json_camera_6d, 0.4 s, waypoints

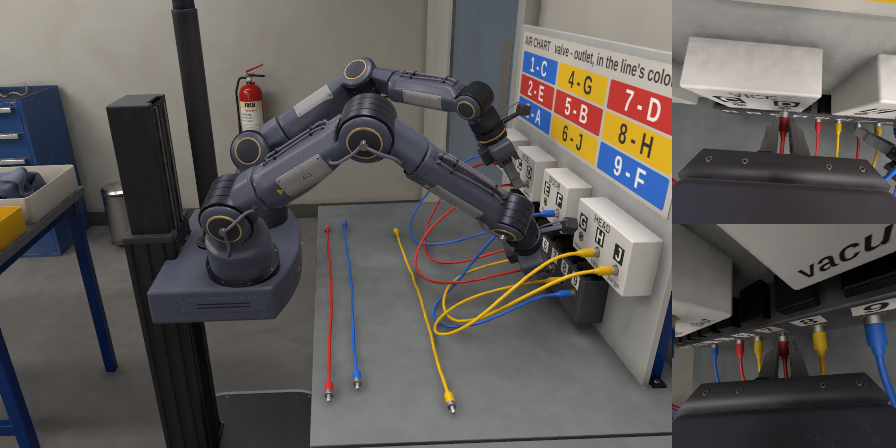R 432 90 1145, 52 46 72, 5 83 -56, 14. L 425 -100 1278, 53 77 35, 1 41 -91, 14. Base. Camera 639, -3 -92 -40
{"right": {"position": [0.432, 0.090, 1.145], "rotation": [0.854, -0.326, -0.405, 0.048, 0.825, -0.563], "gripper": 0.014}, "left": {"position": [0.425, -0.100, 1.278], "rotation": [0.846, -0.491, -0.209, 0.011, 0.407, -0.914], "gripper": 0.014}, "base": [0.000, 0.000, 0.000]}

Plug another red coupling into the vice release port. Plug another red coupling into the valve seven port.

{"right": {"position": [0.445, 0.088, 1.144], "rotation": [0.848, -0.332, -0.412, 0.049, 0.825, -0.563], "gripper": 0.000}, "left": {"position": [0.437, -0.102, 1.277], "rotation": [0.839, -0.501, -0.213, 0.010, 0.405, -0.914], "gripper": 0.001}, "base": [0.000, 0.000, 0.000]}
